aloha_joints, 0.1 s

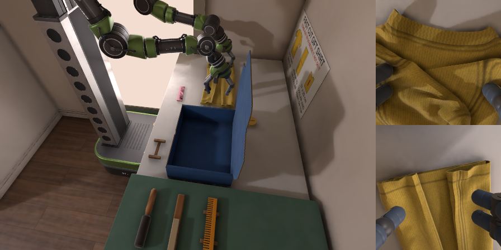R joints -15 14 77 -15 -54 -156, 605 -107 71, 0 0 -100, -100 8 0, 68, tips 0 -43 145, 12 42 146, -12 42 146. L joints -7 12 72 -13 -45 -159, 598 177 22, 0 0 -100, 99 14 0, 93, tips 0 55 145, 12 -54 147, -12 -55 146. Torso joints 740. Base. Camera 625 -883 730, -14 63 -76, 98 19 -2
[-0.117, 0.206, 1.252, -0.227, -0.789, -2.781, 0.73, 0.000, 0.055, 0.145, 0.012, -0.054, 0.147, -0.012, -0.055, 0.146, -0.256, 0.238, 1.353, -0.263, -0.936, -2.723, 0.54, 0.000, -0.043, 0.145, 0.012, 0.042, 0.146, -0.012, 0.042, 0.146, 0.740, 0.000, 0.000, 0.000]

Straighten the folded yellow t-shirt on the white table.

[-0.118, 0.204, 1.251, -0.229, -0.785, -2.779, 0.82, 0.000, 0.060, 0.145, 0.012, -0.057, 0.147, -0.012, -0.062, 0.146, -0.256, 0.238, 1.353, -0.263, -0.937, -2.723, 0.54, 0.000, -0.043, 0.145, 0.012, 0.042, 0.146, -0.012, 0.042, 0.146, 0.740, 0.000, 0.000, 0.000]
